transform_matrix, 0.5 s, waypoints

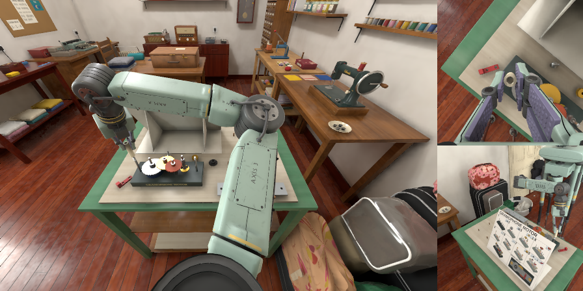R 693 235 955, 31 19 -93, 50 -86 -1, 15. Camera 239 -14 1316, 73 -12 -67, -16 -99 0
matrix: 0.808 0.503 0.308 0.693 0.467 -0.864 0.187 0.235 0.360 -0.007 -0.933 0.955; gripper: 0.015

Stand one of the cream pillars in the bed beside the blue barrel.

matrix: 0.814 0.502 0.292 0.693 0.465 -0.864 0.191 0.233 0.348 -0.019 -0.937 0.945; gripper: 0.011
